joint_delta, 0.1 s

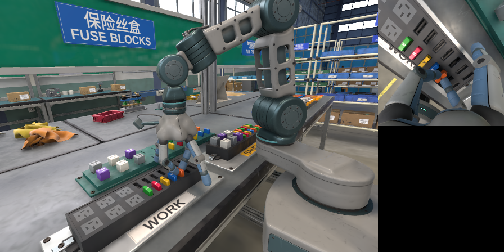R joints 25 -79 3 120 0 58 147, 391 180 69, 0 -1 -100, -5 -100 1, 4, tips 0 -12 156, 97 0 156, 0 11 157, -98 0 156. Torso joints 584. Base. Camera 69 504 326, 62 -73 -29, -77 -64 -4

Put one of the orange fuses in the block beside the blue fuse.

R499500499500500502500496t500500500i500500500m500499499r500500500 B500500500
